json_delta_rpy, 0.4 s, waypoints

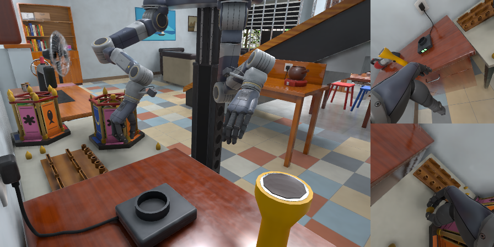R 486 15 819, -14 3 -99, 97 -19 -14, 13, tips 16 32 125, 24 58 126, 6 61 126, -10 41 61, -21 40 55. L 350 380 893, 0 0 -100, -100 0 0, 96, tips 15 12 123, 21 -106 124, 4 -106 125, -13 -107 122, -28 -104 102. Base. Camera 969 647 1181, -74 -56 -37, -60 80 1

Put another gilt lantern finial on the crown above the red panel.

{"right": {"position": {"x": -29.1, "y": -9.6, "z": 69.0}, "rotation": {"roll": -0.4, "pitch": -1.6, "yaw": 24.8}, "grip": 0.00, "thumb": {"thumb_x": 0.0, "thumb_y": 7.3, "thumb_z": -1.4}, "index": {"index_x": -0.4, "index_y": -2.6, "index_z": -0.3}, "middle": {"middle_x": -0.1, "middle_y": -4.2, "middle_z": -1.5}, "ring": {"ring_x": -0.1, "ring_y": 0.2, "ring_z": 0.1}, "little": {"little_x": 0.4, "little_y": 0.0, "little_z": -0.1}}, "left": {"position": {"x": 0.1, "y": -0.1, "z": -0.2}}, "base": {"forward": -0.1, "left": 0.2, "turn_left": 0.0}}
